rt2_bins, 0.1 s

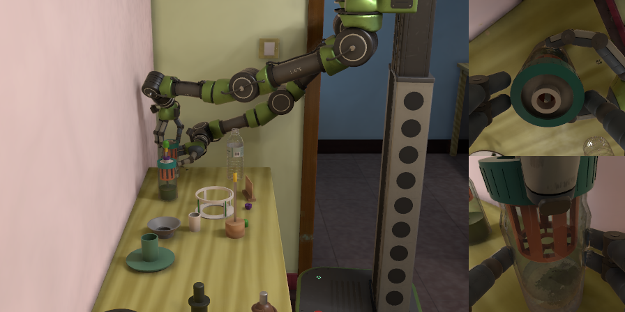R 721 16 63, 60 77 -21, 79 -62 0, 59, tips 0 -36 144, 12 39 146, -12 40 146. L 725 19 141, 1 3 -100, -50 -86 -3, 65, tips 0 42 145, 12 -41 147, -12 -40 146. Camera 205 2053 823, 13 -93 -33, -99 -14 0

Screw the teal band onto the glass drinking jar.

0 128 128 128 128 128 124 165 128 128 128 128 128 128 128 128 128 128 128 128 128 127 139 119 128 128 128 128 128 128 128 127 128
